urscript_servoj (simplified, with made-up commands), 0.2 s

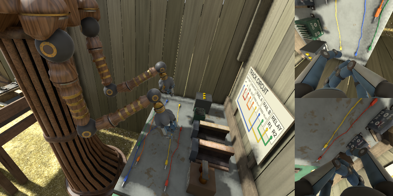R joints -1 -1 -10 120 -16 -96 31, 608 -216 177, 42 -19 -89, 80 -38 46, 0, tips 0 35 115, 22 0 179, 0 -7 140, -22 0 179. L joints -55 16 52 113 -24 -98 18, 677 205 215, 38 18 -90, -82 -38 -43, 0, tips 0 -35 115, 22 0 179, 0 7 139, -22 0 179. Torso joints 554. Base. Camera 392 -832 860, 7 83 -55, 100 -7 4
right: servoj([-0.0148, -0.0210, -0.1770, 2.1023, -0.2788, -1.6715, 0.5441])
right: rq_move(255)
right: set_thumb([0.000, 0.035, 0.115])
right: set_index([0.022, 0.000, 0.179])
right: set_middle([0.000, -0.007, 0.140])
right: set_ring([-0.022, 0.000, 0.179])
left: servoj([-0.9626, 0.2827, 0.9162, 1.9659, -0.4173, -1.7065, 0.3076])
left: rq_move(255)
left: set_thumb([0.000, -0.035, 0.115])
left: set_index([0.022, 0.000, 0.179])
left: set_middle([0.000, 0.007, 0.139])
left: set_ring([-0.022, 0.000, 0.179])
set_torso([0.554])
set_base([0.000, 0.000, 0.0000])

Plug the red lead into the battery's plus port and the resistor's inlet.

right: servoj([-0.0159, -0.0121, -0.1784, 2.0986, -0.2862, -1.7028, 0.5689])
right: set_thumb([0.000, 0.034, 0.120])
right: set_middle([0.000, -0.014, 0.129])
left: set_thumb([0.000, -0.034, 0.120])
left: set_middle([0.000, 0.014, 0.129])
